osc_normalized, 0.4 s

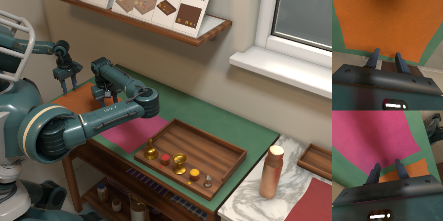R 429 -49 77, 10 1 -100, -92 39 -8, 42. L 453 254 40, 0 0 -100, -100 3 0, 44. Base. Camera -374 -1018 983, 62 51 -60, 63 -78 -2

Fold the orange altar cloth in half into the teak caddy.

[0.058, 0.431, -0.096, -0.048, 0.113, 0.412, 0.19, 0.000, 0.000, 0.000, 0.000, 0.000, 0.000, 0.19, 0.000, 0.000, 0.000]
